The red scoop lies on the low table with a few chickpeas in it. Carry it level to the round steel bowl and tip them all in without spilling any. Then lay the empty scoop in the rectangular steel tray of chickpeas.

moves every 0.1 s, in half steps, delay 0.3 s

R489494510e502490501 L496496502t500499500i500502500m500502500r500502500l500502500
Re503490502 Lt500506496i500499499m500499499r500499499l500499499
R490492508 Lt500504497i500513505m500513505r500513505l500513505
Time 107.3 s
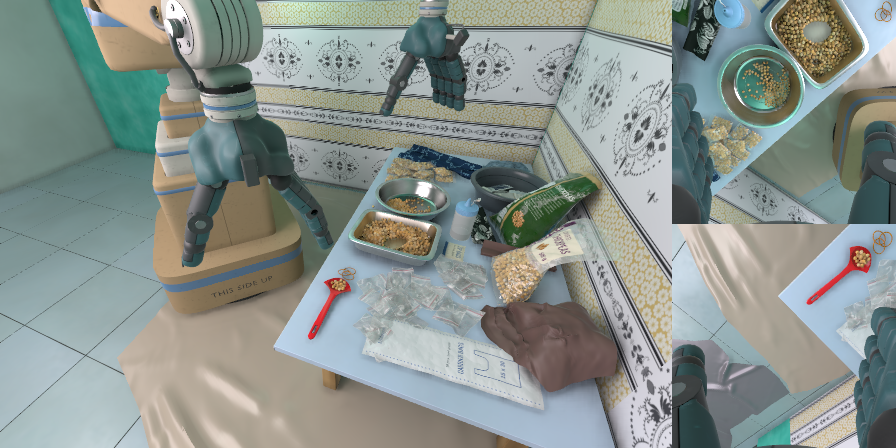C536 R469570341499600500592501539157t500404681i543593684m514593684r486593684l457593684e409480394 L552551450499600499408499460156t500597680i543407683m514407683r486407683l457407683e534477532

Lt500501498i500513504m500513504r500513504l500513504
L498494503t500497500i500514504m500514504r500514504l500514504
Lt500495501i500514503m500514503r500514503l500514503
Lt500493502i500514503m500514503r500514503l500514503
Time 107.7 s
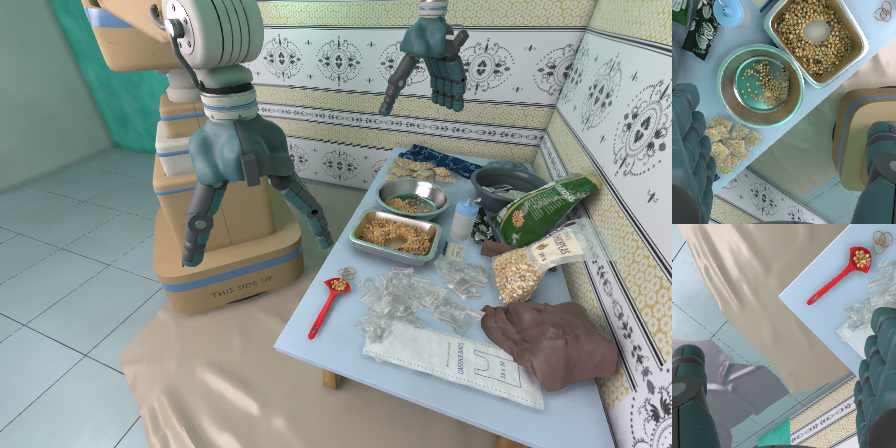C536 R469570341499600500592501539157t500404681i543593684m514593684r486593684l457593684e409479394 L552551450499600500408499460156t500599678i543416687m514416687r486416687l457416687e534477532

Lt500492502i500514502m500514502r500514502l500514502
Lt500492502i500514502m500514502r500514502l500514502
Lt500492501i500514501m500514501r500514501l500514501
Lt500492501i500514501m500514501r500514501l500514501
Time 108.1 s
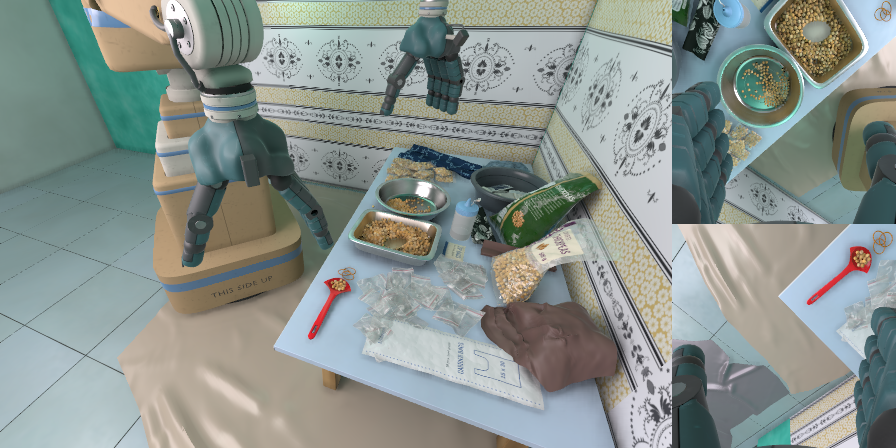C536 R469570341499600500592501539157t500404681i543593684m514593684r486593684l457593684e409479394 L552551450499600500408499460135t500593680i543432690m514432690r486432690l457432690e534477532

Lt500491501i500514500m500514500r500514500l500514500
Lt500491501i500514500m500514500r500514500l500514500
Lt500491500i500514499m500514499r500514499l500514499
Lt500491500i500514499m500514499r500514499l500514499
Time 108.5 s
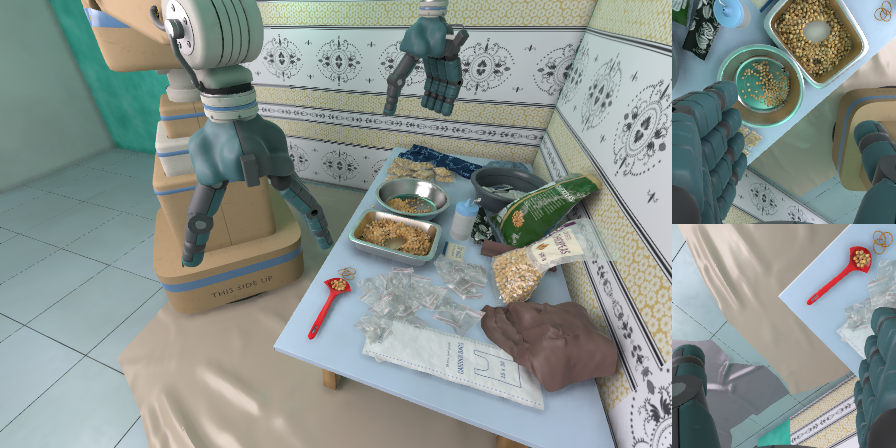C536 R469570341499600500592501539157t500404681i543593684m514593684r486593684l457593684e409479394 L552551450499600500408499460109t500583681i543449691m514449691r486449691l457449691e534477532

L498494503t500491500i500514498m500514498r500514498l500514498
L497492505t500491500i500513498m500513498r500513498l500513498
L497490505t500491499i500513497m500513497r500513497l500513497
Lt500491499i500513497m500513497r500513497l500513497
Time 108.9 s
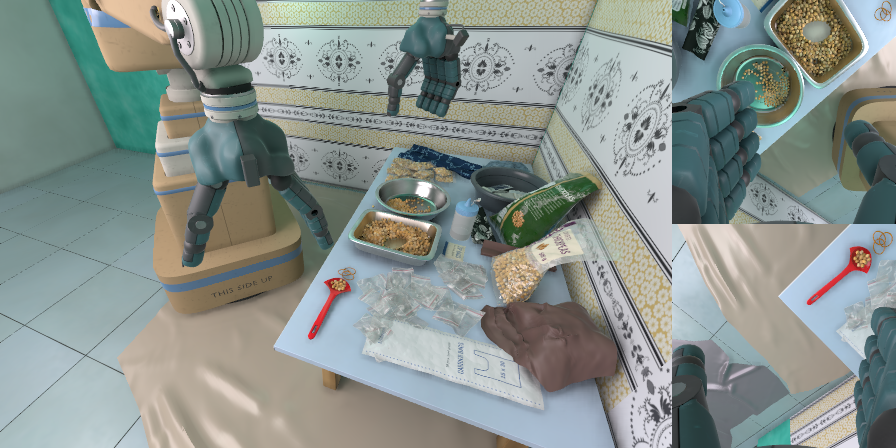C536 R469570341499600500592501539157t500404681i543593684m514593684r486593684l457593684e409479394 L552551450499600500408499460082t500574682i543465690m514465690r486465690l457465690e534477532

Lt500493499i500513497m500513497r500513497l500513497
Lt500495499i500513496m500513496r500513496l500513496
Li500513496m500513496r500513496l500513496
R483498508e485542502 L500496500498500499500i500512495m500512495r500512495l500512495
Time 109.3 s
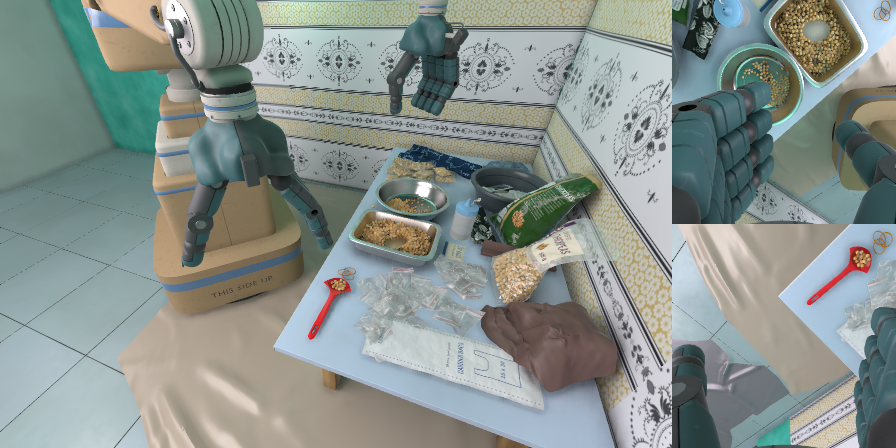C536 R469570341499600500592501539157t500404681i543593684m514593684r486593684l457593684e409479394 L552551451499600500408499460058t500564681i543481687m514481687r486481687l457481687e534475532

R480494502499500497500e472570503 L500496496497500498500i500509496m500509496r500509496l500509496
R468494494 L502498482495500497500i500507496m500507496r500507496l500507496
R456494486498500499500 L505500470492500497500i500505496m500505496r500505496l500505496
R446498480 L507504455489500495500i500504497m500504497r500504497l500504497
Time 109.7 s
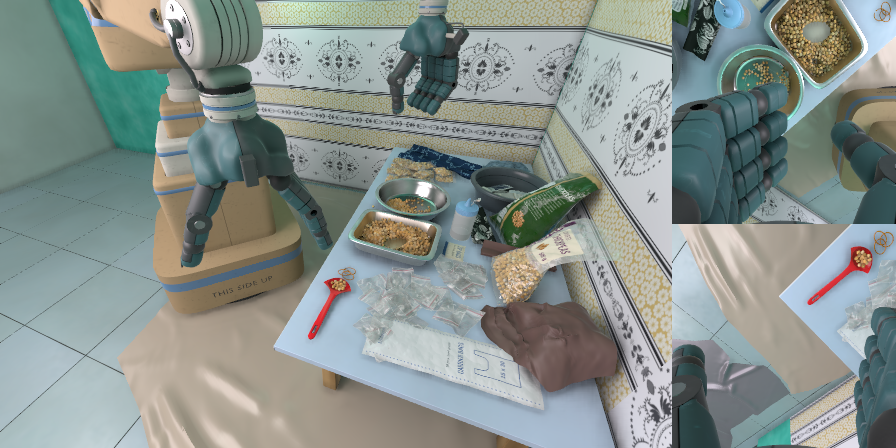C536 R468570340500600500592500539157t500404681i543593684m514593684r486593684l457593684e406488394 L552551450500600499408499460040t500562680i543495682m514495682r486495682l457495682e534476532

R439500473 L509510442486500496500i500504497m500504497r500504497l500504497
R433500467 L506514428486502496500i500504497m500504497r500504497l500504497
R430500465 L502518416486504496500i500503497m500503497r500503497l500503497
R428500464500500500500 L494522409487506499500i500503497m500503497r500503497l500503497
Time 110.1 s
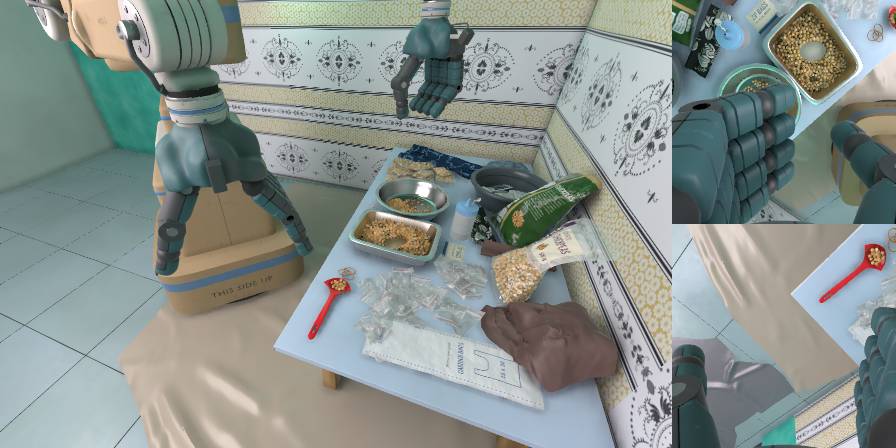C536 R458570335500600499592500539157t500404681i543593684m514593684r486593684l457593684e397500394 L554553440502600491408498460035t500561680i543501678m514501678r486501678l457501678e533487527

R427500463 L485526408490508501500i500502497m500502497r500502497l500502497
R430500465 L476526407494512501500i500502497m500502497r500502497l500502497
R436500466 L468526406496514502500i500502497m500502497r500502497l500502497
R442500472 L461524409500516504500i500503496m500503496r500503496l500503496
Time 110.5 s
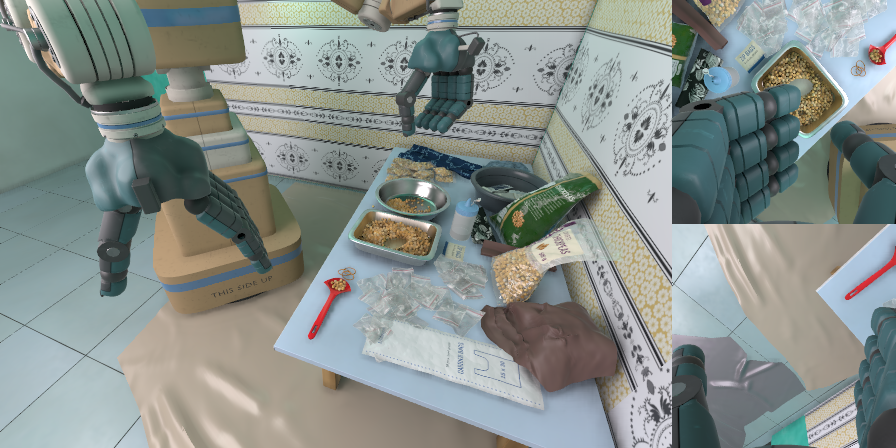C536 R443571327501600499592500539157t500404681i543593684m514593684r486593684l457593684e388507391 L554558420501598483407495465031t500561680i543505674m514505674r486505674l457505674e528506511

R448498477 L456522413501520506500
R460498481 L451520414501522506500i500503496m500503496r500503496l500503496
R474498488 L447518416502522504500i500503496m500503496r500503496l500503496
R484496495 L441514417505524503500
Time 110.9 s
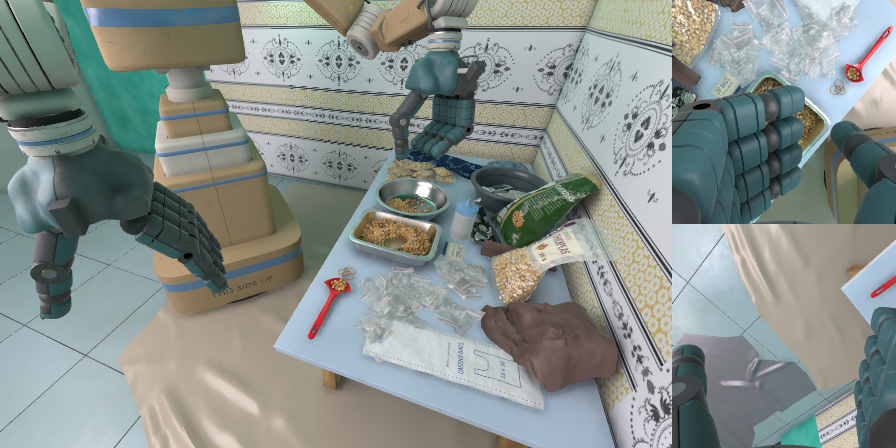C536 R431572319501600499592500539157t500404681i543593684m514593684r486593684l457593684e380509387 L546564400494598483403490477028t500561680i543508670m514508670r486508670l457508670e520517488

L437510420507528504500i500501499m500501499r500501499l500501499
L433508422507530504500
L431506425508532503500
L429502429508532503500
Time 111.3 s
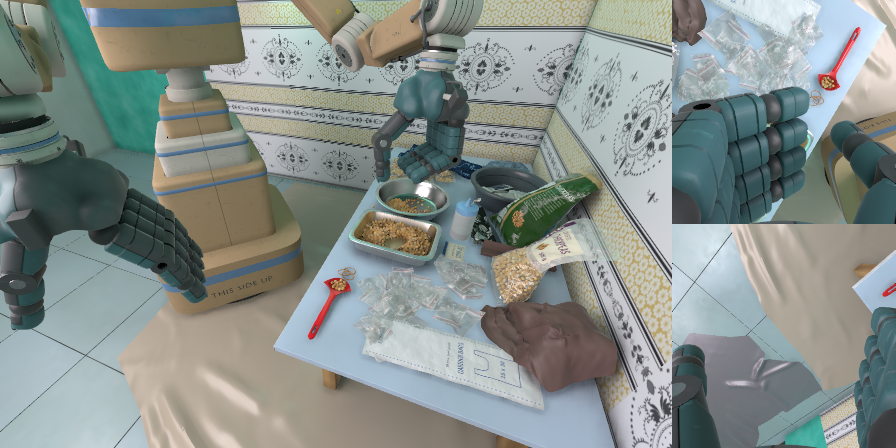C536 R427572317500600499592500539157t500404681i543593684m514593684r486593684l457593684e378509386 L533569381487598488401487496025t500561680i543510666m514510666r486510666l457510666e510519465

L429498433507532500500
L436498445507530500500
L443496456506528499500
L454494468506522499500
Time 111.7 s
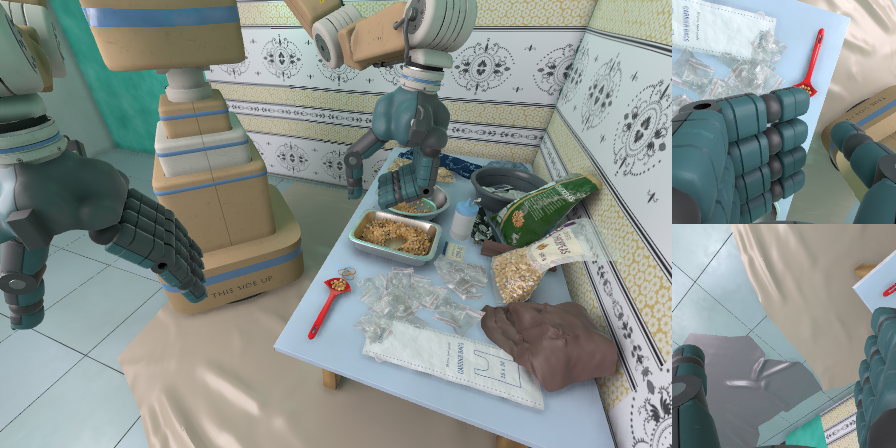C536 R427572317500600499592500539157t500404681i543593684m514593684r486593684l457593684e378509386 L518570366483599499403484519025t500561680i543510666m514510666r486510666l457510666e499513444

L465494477504516498500
L475492484503512499500
L482494491500508500500
L489494498
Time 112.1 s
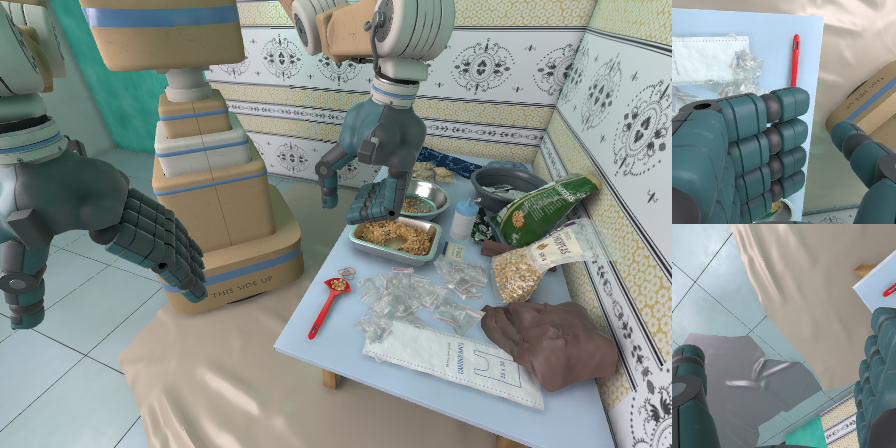C536 R427572317500600499592500539157t500404681i543593684m514593684r486593684l457593684e378509386 L508570357484599507408483535025t500561680i543510666m514510666r486510666l457510666e491505433

hold
L498494503500500500500
hold
hold
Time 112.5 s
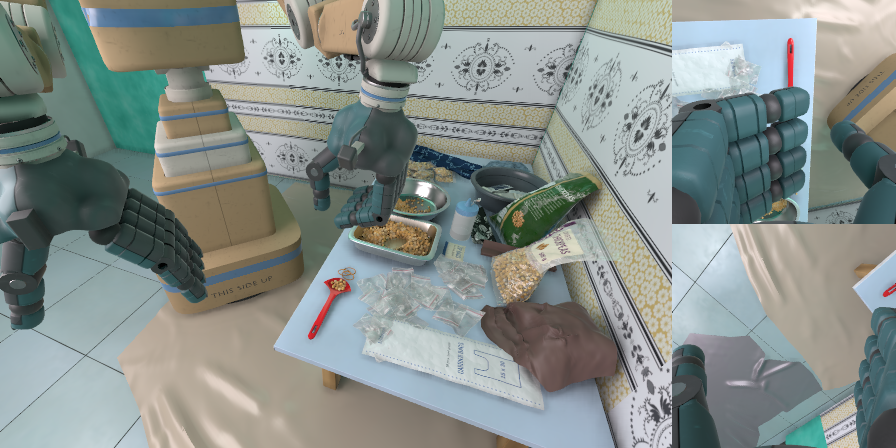C536 R427572317500600499592500539157t500404681i543593684m514593684r486593684l457593684e378509386 L506570356484598508409483539025t500561680i543510666m514510666r486510666l457510666e489503431

hold
R498500503 L497500508
R498508503e505500492 L497508508e499500490
R497518505e505516492 L497518505e500514488
R497530505e504530490 L497530505e500528488
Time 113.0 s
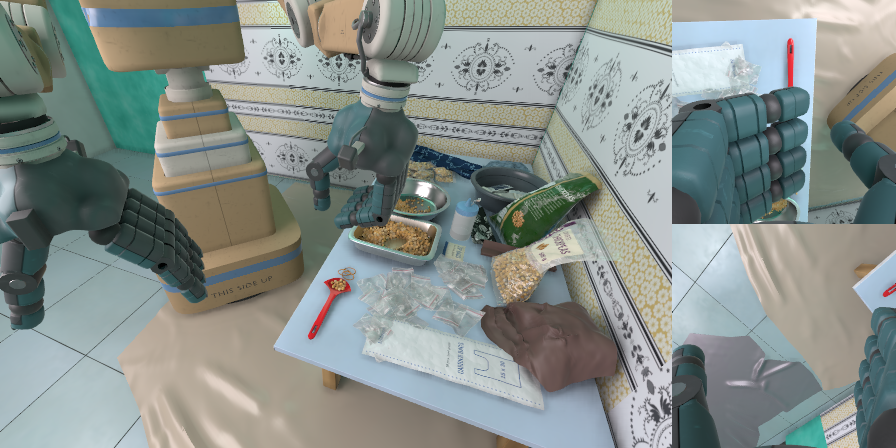C536 R427572317500600499592500539157t500404681i543593684m514593684r486593684l457593684e378509386 L506570356484598508409482539025t500561680i543510666m514510666r486510666l457510666e489503430

R496538502e505536489 L498536503500500500500e501534487
R498546503e505540489 L498544503e501538487
R498548503500500500500e506540490 L498546503e501540487
R498540503e505540489 L497540505e502542489
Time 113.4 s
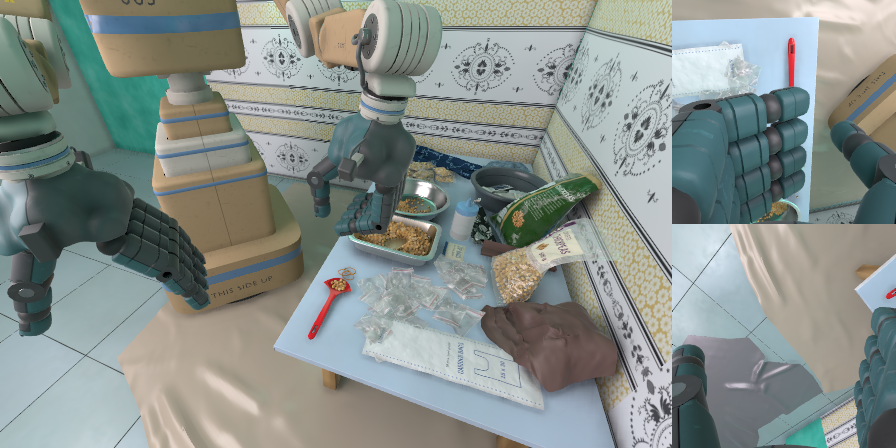C536 R427578318500600499592500539157t500404681i543593684m514593684r486593684l457593684e378517386 L506576356484598508409482539025t500561680i543510666m514510666r486510666l457510666e490511430

R498534503e505540489 L497534505500500500500e502540489
R498536503e505538489 L498536503e503538488
R498536503e505538489 L498536503e503540488
R498534503e505540489 L498534503e504542490
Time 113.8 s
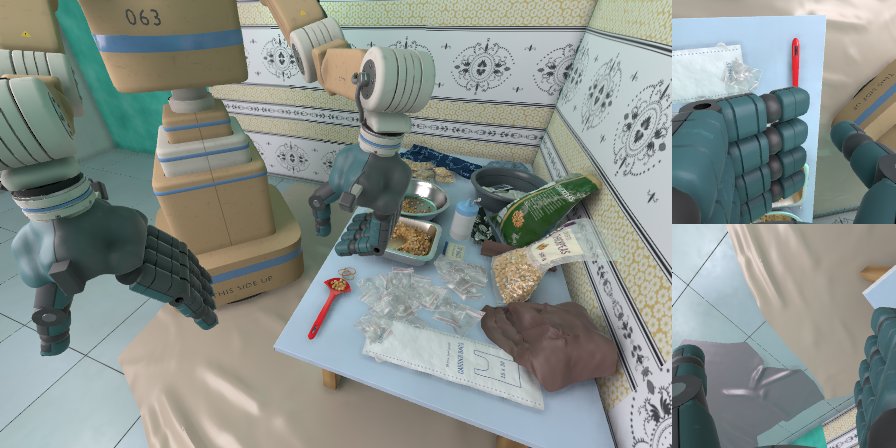C536 R427589318500600499592500539157t500404681i543593684m514593684r486593684l457593684e378529386 L506587356484598508409482539025t500561680i543510666m514510666r486510666l457510666e491523431

R498536503500500500500e505540489 L498534503e503542488
R498538503e505540489 L498536503e503542488
R497536501e503540488 L496534502e503542488
R497532501e503540488 L496532502e503542488
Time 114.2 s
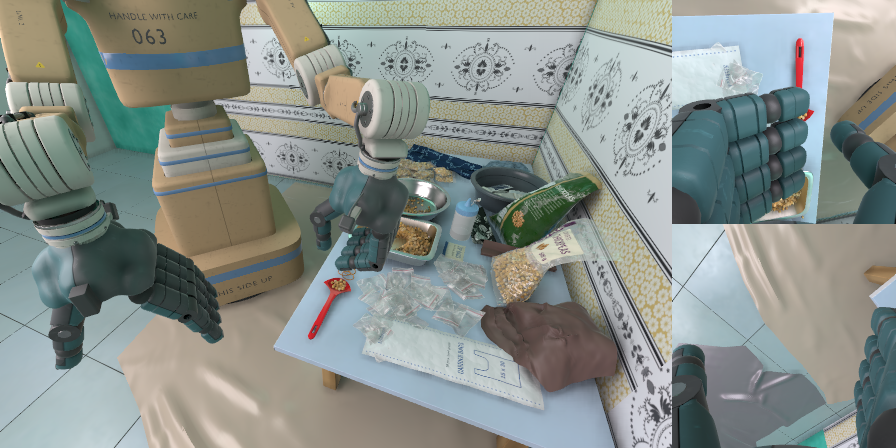C536 R427597318500600499592500539157t500404681i543593684m514593684r486593684l457593684e378540386 L506595356484598508409482539025t500561680i543510666m514510666r486510666l457510666e492535431

R498532503e505542489 L498532503e505542489
R499536502e505542489 L498536503e505542489
R499536502e505542489 L498536503e505542489
R499534502e503542488 L499536502e505542489
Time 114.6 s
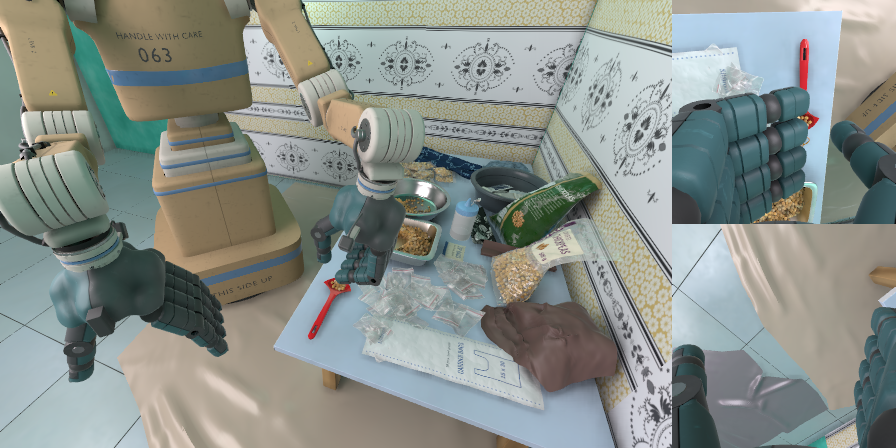C536 R427606318500600499592500539157t500404681i543593684m514593684r486593684l457593684e377551385 L506604356484598508409482539025t500561680i543510666m514510666r486510666l457510666e493547431

R499530502e503542488 L499530502e505542489
R499534502e503542488 L499532502e505544489
R499534502e503544488 L499534502e505544489
R497534501e503544488 L499534502e505544489
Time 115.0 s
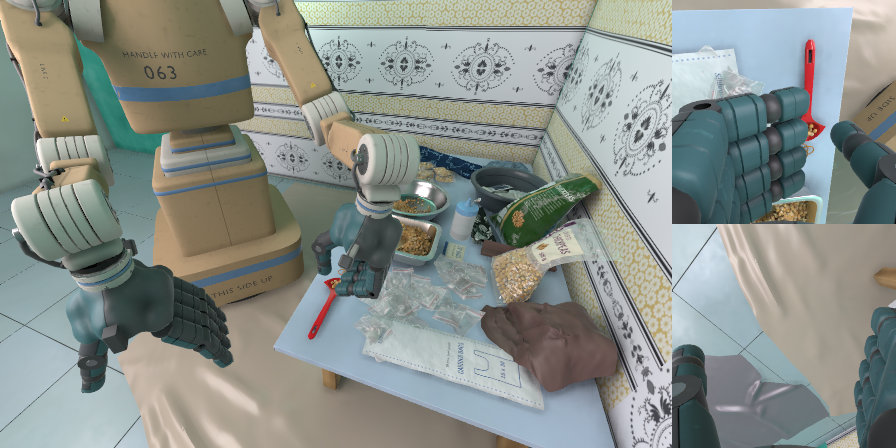C536 R427615318500600499592500539157t500404681i543593684m514593684r486593684l457593684e377563384 L506613356484598508409482538025t500561680i543510666m514510666r486510666l457510666e494558431

R497532501e503544488 L497532501e505544489
R499532502e503544488 L497532501e505544489
R502530501e505544489 L499528502e506544490
R500522500e504544486 L500520500e508544488
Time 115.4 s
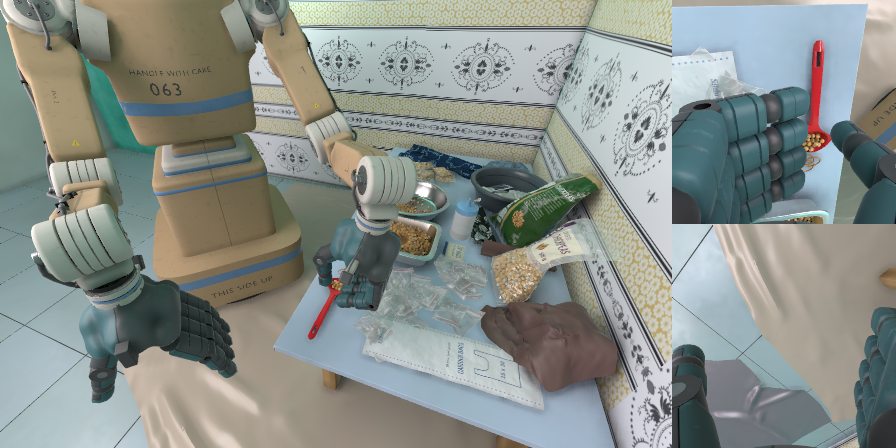C536 R427623318500600499592500539157t500404681i543593684m514593684r486593684l457593684e377574383 L506621356484598508409482538025t500561680i543510666m514510666r486510666l457510666e495569431

R500512500e503532488 L500512500e506532490
Re504512490 L500500500498500499500e502512489
R500494500498500499500
R497496501
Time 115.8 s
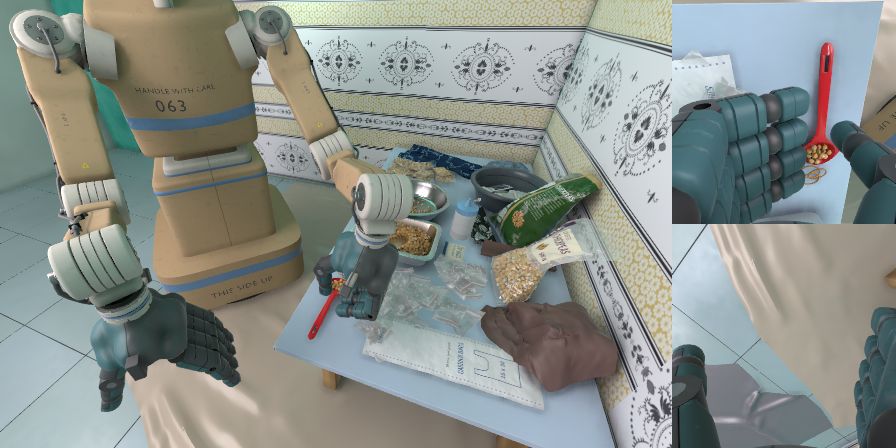C536 R427629318500600499592500539157t500404681i543593684m514593684r486593684l457593684e377584382 L506627356484598508409482538025t500561680i543510666m514510666r486510666l457510666e497580430

hold
hold
L493498503502500501500
L487498506502500504500
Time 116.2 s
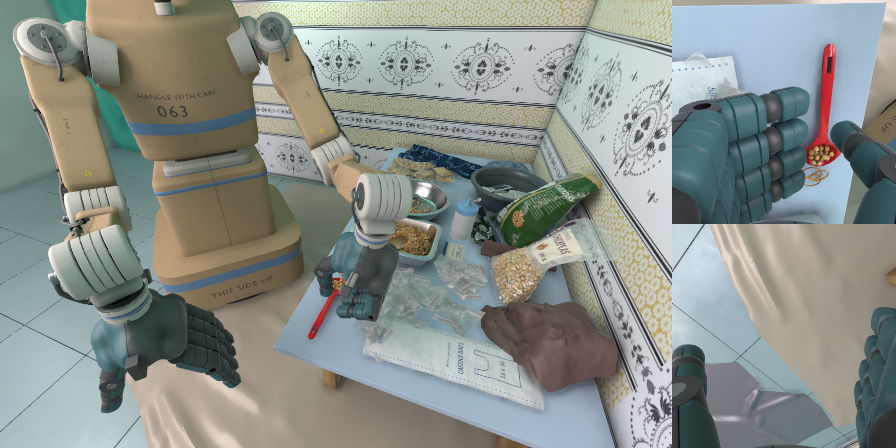C536 R427629318500600499592500539157t500404681i543593684m514593684r486593684l457593684e377584381 L506627356485599507409483539025t500561680i543510666m514510666r486510666l457510666e498580430

L475498510505500510500
L468502513506500516500
L468510513509500523500
L473522513511502524500
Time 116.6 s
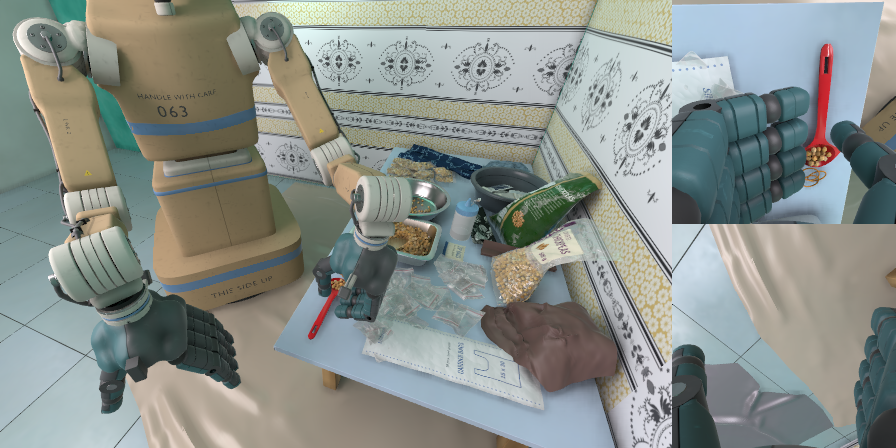C536 R427629317500600499592500539157t500404681i543593684m514593684r486593684l457593684e377584381 L504627357482598509410480538025t500561680i543510666m514510666r486510666l457510666e497580430

L483534508509502520500
L491542506504500512500
L497540505
L498536503500500500500
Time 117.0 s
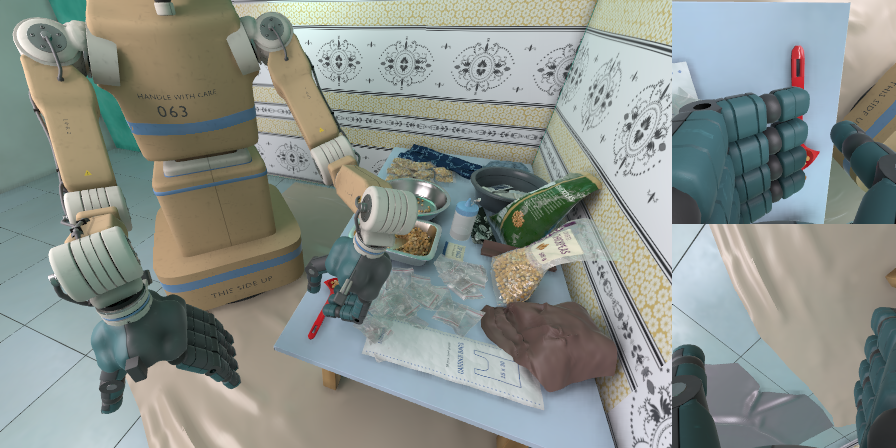C536 R427629317500600499592500539157t500404681i543593684m514593684r486593684l457593684e377584381 L498631359467593516415464537025t500561680i543510666m514510666r486510666l457510666e497578428

L499526502
L499514502
hold
L499498502
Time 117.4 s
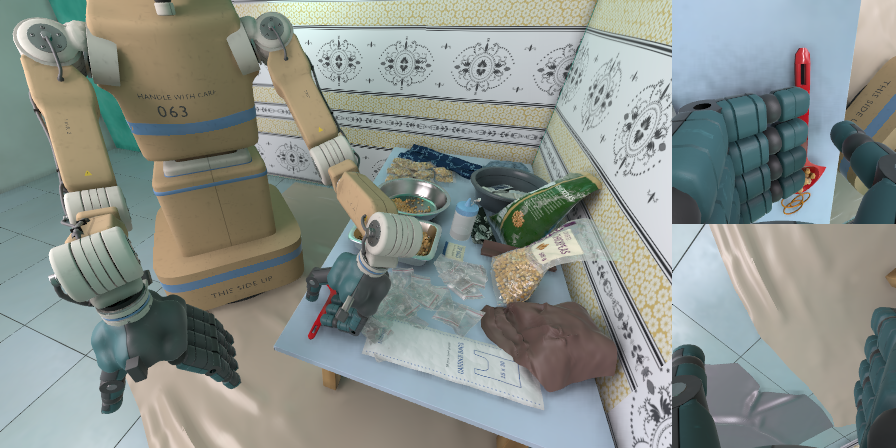C536 R427629318500600499592500539157t500404681i543593684m514593684r486593684l457593684e377584381 L497640360464591518416460537025t500561680i543510666m514510666r486510666l457510666e496578428

hold
hold
hold
L501498503
L501498503499498502500
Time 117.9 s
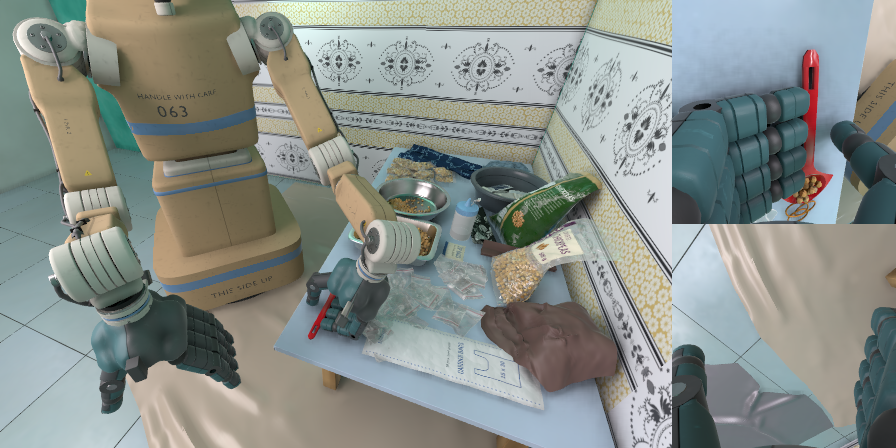C536 R427629318500600499592500539157t500404681i543593684m514593684r486593684l457593684e377584381 L497642359464592517416460537025t500561680i543510666m514510666r486510666l457510666e496578428

L501500503
L499502502
L498502503
L498502503
L499496502
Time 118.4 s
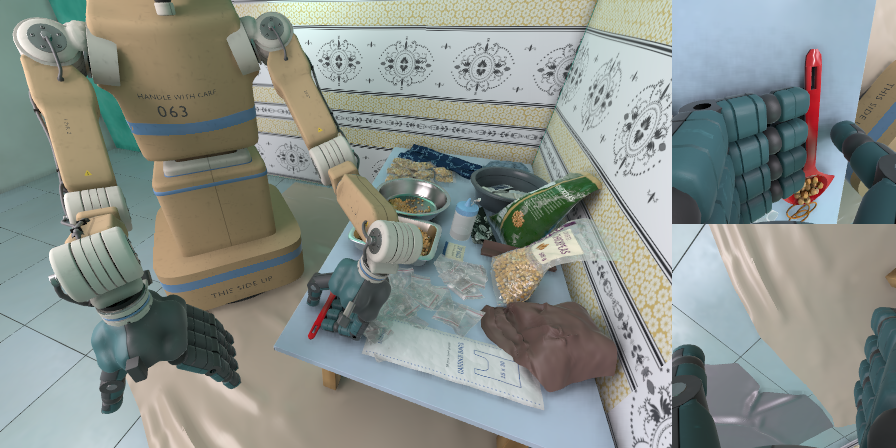C536 R427629318500600499592500539157t500404681i543593684m514593684r486593684l457593684e377584381 L498643360463591517416459536025t500561680i543510666m514510666r486510666l457510666e496578428

hold
Li500499500m500499500r500499500l500499500
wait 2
Li500499500m500499500r500499500l500499500
hold
L498494503
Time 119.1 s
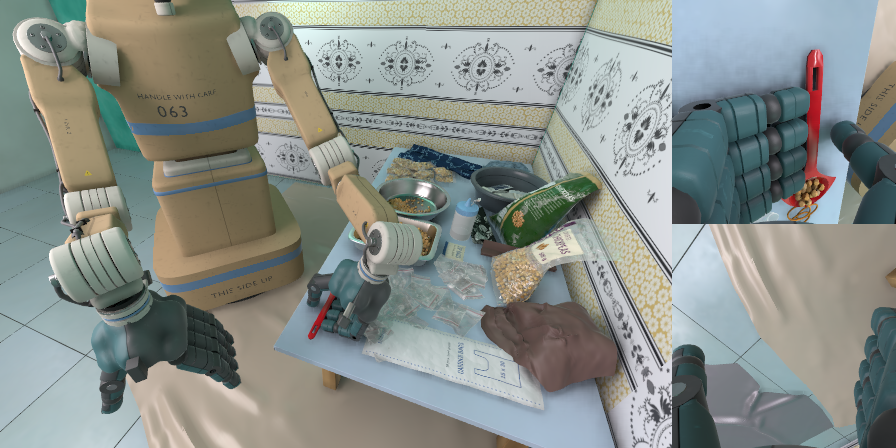C536 R427629318500600499592500539157t500404681i543593684m514593684r486593684l457593684e377584381 L498643359463591517416460536026t500561680i543510666m514510666r486510666l457510666e496579428

Li500500501m500500501r500500501l500500501
hold
L499496502i500501500m500501500r500501500l500501500
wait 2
Lt500493500
hold
Lt500493500
Lt500493500
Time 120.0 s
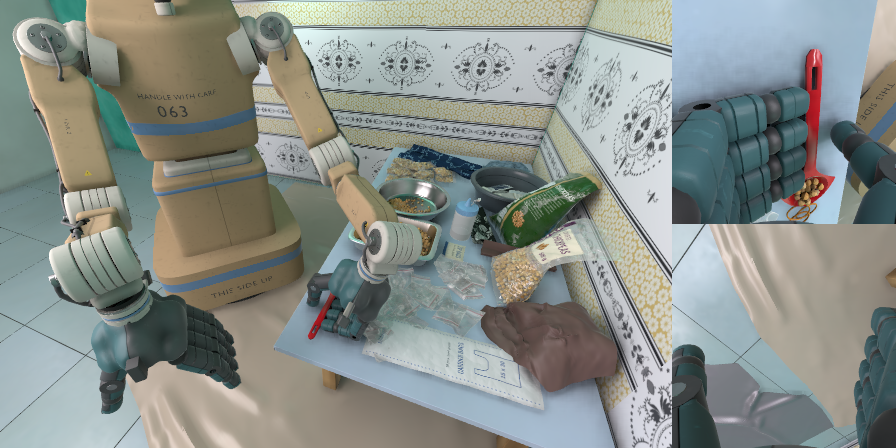C536 R427629318500600499592500539157t500404681i543593684m514593684r486593684l457593684e377584381 L498643360463591517416460536025t500561680i543510666m514510666r486510666l457510666e496579428

Lt500493500
Lt500494500
Lt500494500
Lt500495500
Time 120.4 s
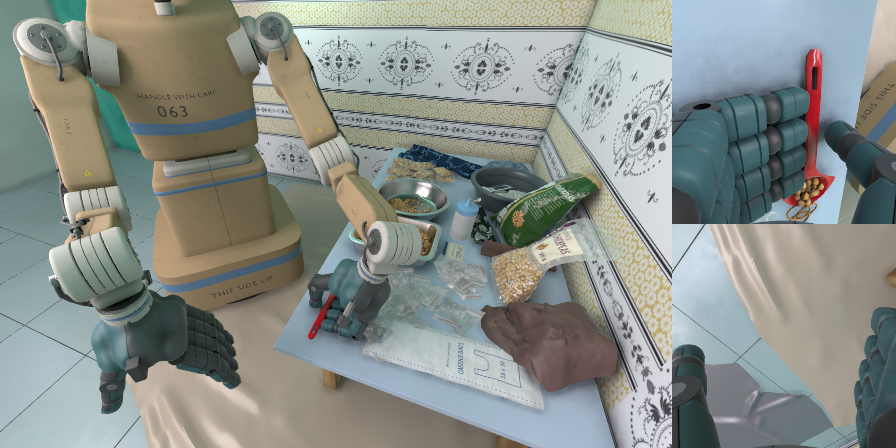C536 R427629318500600499592500539157t500404681i543593684m514593684r486593684l457593684e377584381 L498643360463591517416460536017t500553680i543510666m514510666r486510666l457510666e496579428

Lt500495500
Lt500495501
hold
Lt500495500
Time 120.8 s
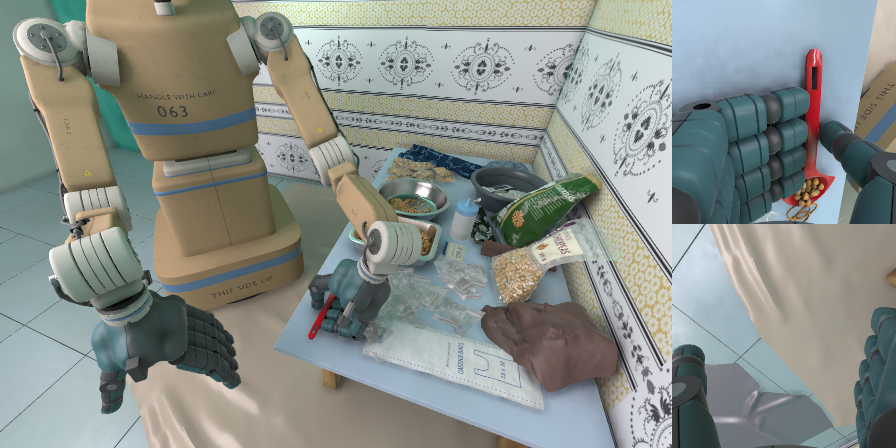C536 R427629318500600499592500539157t500404681i543593684m514593684r486593684l457593684e377584381 L498643360463591517416460536012t500548680i543510666m514510666r486510666l457510666e496579428

Lt500494500
hold
hold
hold
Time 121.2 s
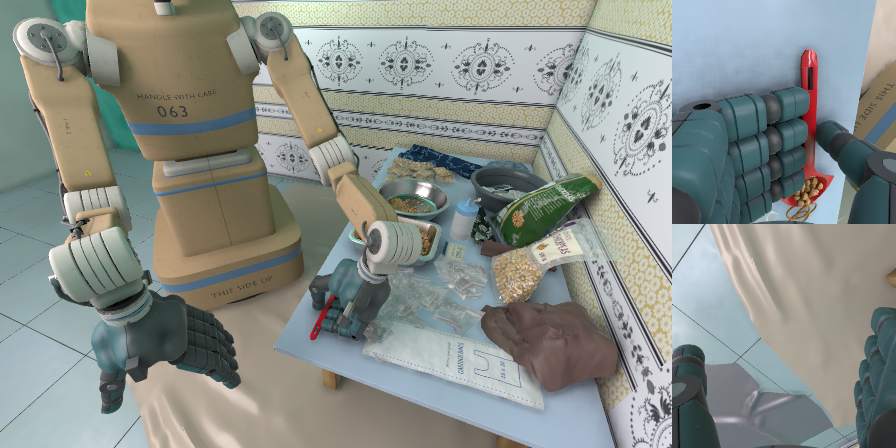C536 R427629318500600499592500539157t500404681i543593684m514593684r486593684l457593684e377584381 L497643360463591517416459536009t500545681i543510666m514510666r486510666l457510666e496579428

Li500501499m500501499r500501499l500501499
hold
hold
L499498502499500497500i500500499m500500499r500500499l500500499
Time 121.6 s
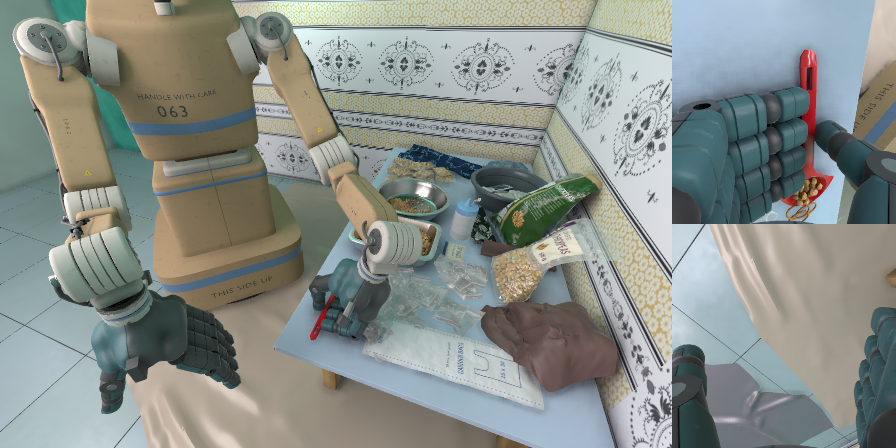C536 R427629318500600499592500539157t500404681i543593684m514593684r486593684l457593684e377584381 L497643360463591517416459536008t500544681i543510666m514510666r486510666l457510666e496578428

hold
hold
Li500500501m500500501r500500501l500500501
L499496502
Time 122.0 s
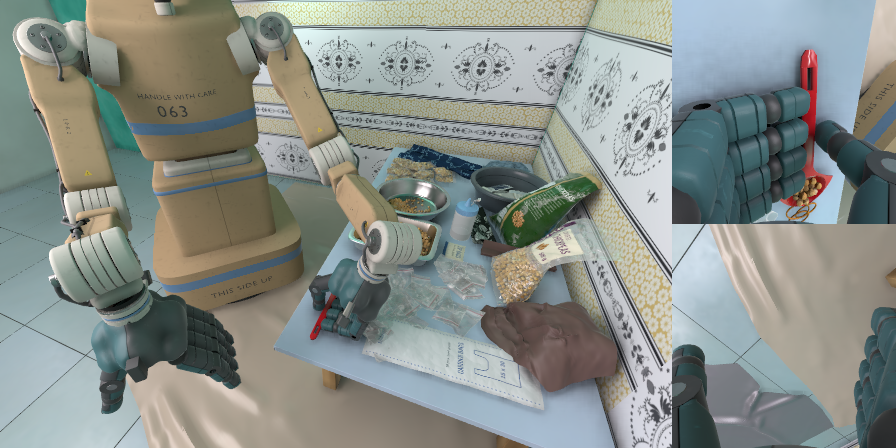C536 R427629318500600499592500539157t500404681i543593684m514593684r486593684l457593684e377584381 L497642360463591517416460536008t500544681i543510665m514510665r486510665l457510665e496579428

Li500501500m500501500r500501500l500501500
L501494503
L499492502
L499490502
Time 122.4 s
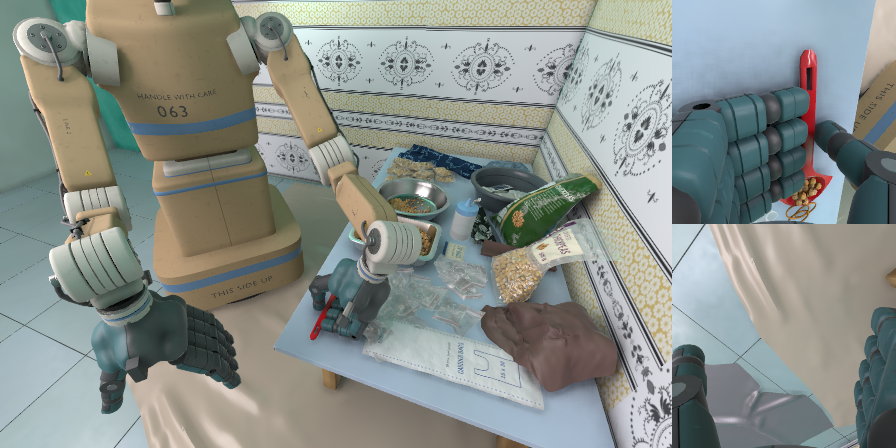C536 R427629318500600499592500539157t500404681i543593684m514593684r486593684l457593684e377584381 L498642360463592517416460536008t500544681i543510666m514510666r486510666l457510666e496579428

L500486504
L502482508
L504480512
L506480516
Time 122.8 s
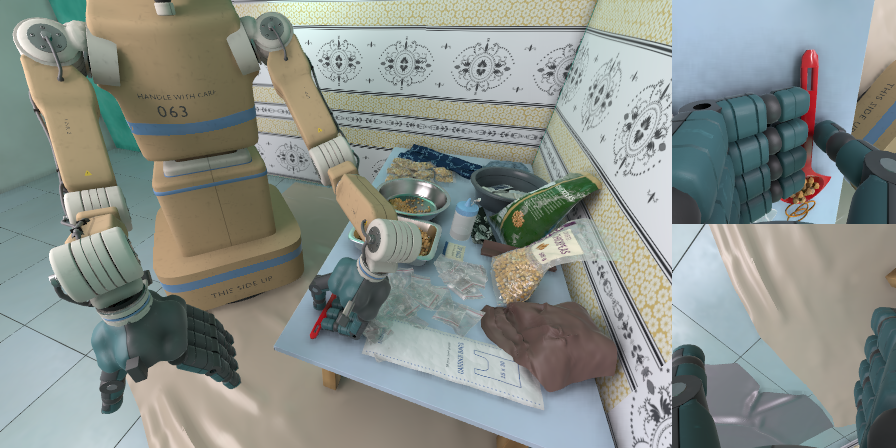C536 R427629318500600499592500539157t500404681i543593684m514593684r486593684l457593684e377584381 L498641360464592517416460536006t500543681i543510666m514510666r486510666l457510666e497579429

L509482520
L509482520
L506484516
L504486512
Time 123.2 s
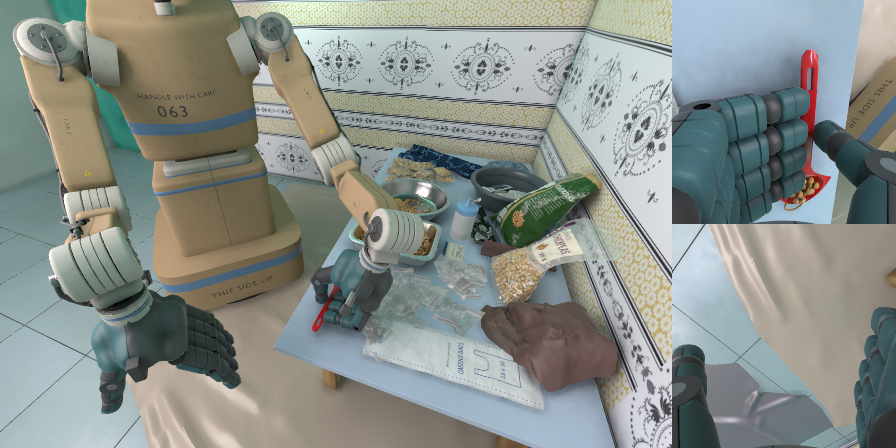C536 R427629318500600499592500539157t500404681i543593684m514593684r486593684l457593684e377584381 L499638363464592516416460536006t500543681i543510666m514510666r486510666l457510666e499580432

hold
hold
hold
hold
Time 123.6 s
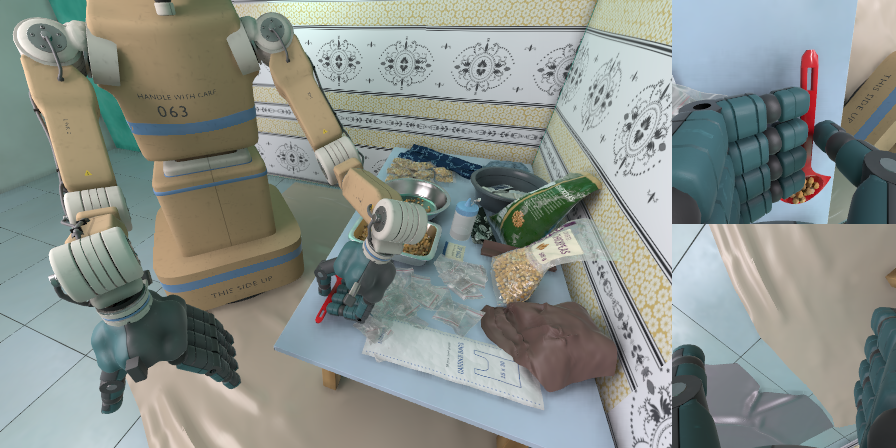C536 R427629318500600499592500539157t500404681i543593684m514593684r486593684l457593684e377584381 L501636365464592516416460536006t500543681i543510666m514510666r486510666l457510666e500581434

hold
hold
L500496500
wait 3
R499492502 L499492502
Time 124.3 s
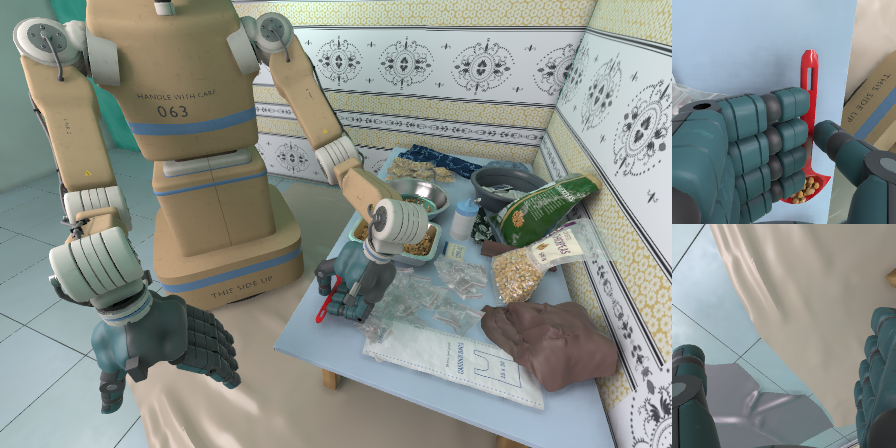C536 R427629318500600499592500539157t500404681i543593684m514593684r486593684l457593684e377584381 L501636365464592517416460536006t500543681i543510666m514510666r486510666l457510666e500581433

R500480500e502478497 L500480500e496478491
R498466499498500499500e504460498 L498466499498500499500e495458490
R498452499e503444499 L498452499e492440490
R499448502e503438499 L499446502e492436490
R500444500e505436496 L499442502e493434488
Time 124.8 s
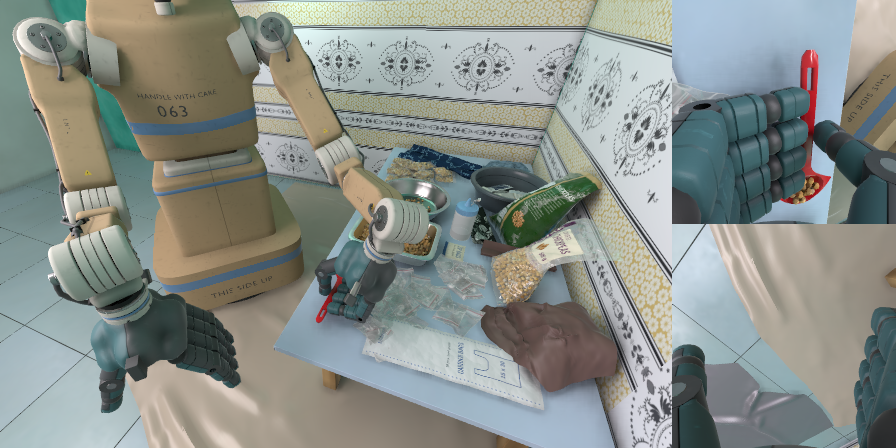C536 R427627317500600499592500539157t500404681i543593684m514593684r486593684l457593684e377581381 L501633365464592517416460536006t500543681i543510666m514510666r486510666l457510666e500577433

R499446502e504438498 L497446501e493436488
R499454502e504442500 L497454501e492438490
R498460503e503444502 L499458502e492438490
R499460502e503444502 L501458503e492438490
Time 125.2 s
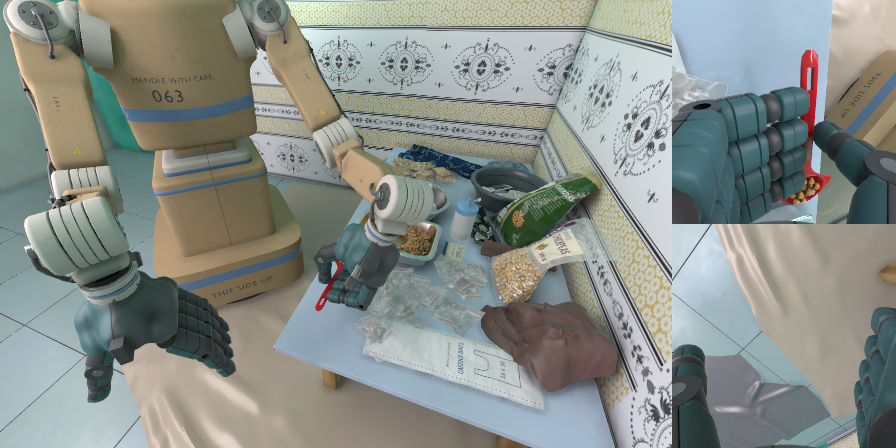C536 R427615317501600498592500539157t500404681i543593684m514593684r486593684l457593684e377568382 L501622364464592516416461537006t500543681i543510666m514510666r486510666l457510666e499565433

R499458502e504442500 L499456502e492438490
R498460503e504444500 L498460503e490438489
R498460503e504442500 L496458502e490436489
R499460502e504440500 L498458503e491434487
